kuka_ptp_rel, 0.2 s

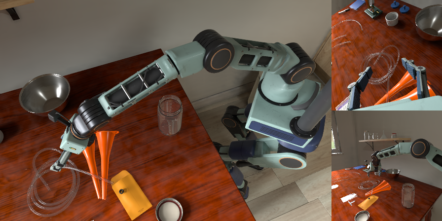R joints -42 58 13 49 -36 44 -134, 639 551 136, 55 23 -81, 34 -94 -4, 101. Torso joints 239. Camera 164 750 928, 23 -51 -83, -92 -40 -1

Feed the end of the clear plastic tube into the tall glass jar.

PTP_REL {A1 -0.40, A2 1.35, A3 -0.45, A4 -0.06, A5 -0.62, A6 -1.07, A7 0.33}
GRIP(60.7)
